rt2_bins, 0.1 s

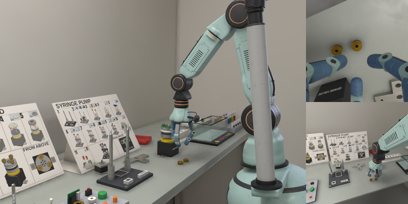R 300 -2 997, 0 0 -100, 78 62 0, 32, tips 0 -24 147, 21 12 147, -21 12 146. Base. Camera -259 1156 1340, 51 -85 -13, -86 -52 1

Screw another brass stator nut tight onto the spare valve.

0 128 128 120 128 128 145 197 128 128 128 128 128 128 128 128 128 128 128 128
